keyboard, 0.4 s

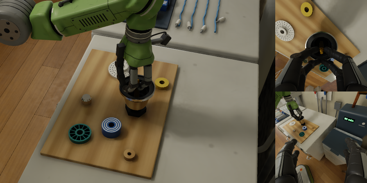R -232 539 298, 67 61 41, 45 10 -89, 126, tips 18 -74 147, 18 74 147, -18 74 147, -18 -74 147. L 17 690 708, -6 100 -3, 45 0 -90, 11, tips 18 14 146, 18 -13 146, -18 -7 144, -18 7 144. Base. Camera 807, 3 71 70, 100 -5 0

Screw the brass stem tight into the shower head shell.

L> z7 thumb 0 5 1 index 0 -4 0 middle 0 -5 1 ring 0 5 1
